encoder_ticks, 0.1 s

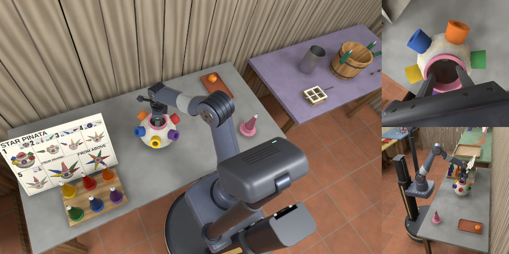R joints -19 38 80 0 61 -45, 517 157 180, 0 0 -100, 90 -44 0, 54. Torso joints 491. Base. Camera -103 433 1275, 41 -32 -86, -45 -89 12
1832,2484,2962,2046,2747,1535,54,491,0,0,2048

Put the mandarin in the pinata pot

1833,2467,2951,2046,2774,1531,54,491,0,0,2048
